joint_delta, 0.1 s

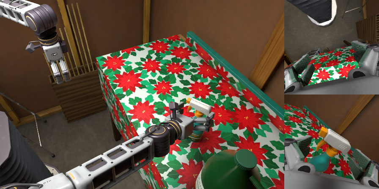R joints -60 142 41 64 11 6 -86, 910 -332 181, 91 30 -28, 38 -88 30, 112. L joints 126 28 -98 92 122 -98 65, 506 47 233, 0 0 -100, 0 100 0, 112. Torso joints 266. Camera 510 -666 817, 30 59 -75, 90 -44 1

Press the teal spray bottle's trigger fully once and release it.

R580442455608486476506500
